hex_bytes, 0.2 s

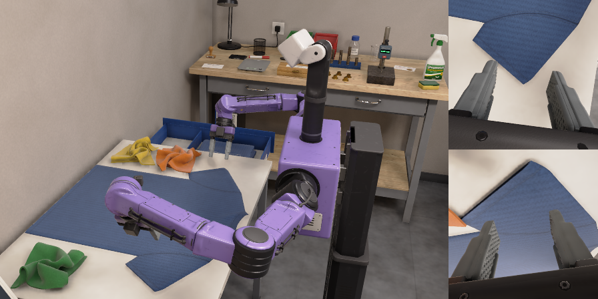R -7 941 1766, -14 87 -48, 96 0 -27, 56. L -202 811 1069, 13 87 48, 96 0 -27, 56. Base. Camera 1159, 1 46 89, 100 -2 0

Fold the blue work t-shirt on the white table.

8388268D1800800800663800800800800800800678800800800
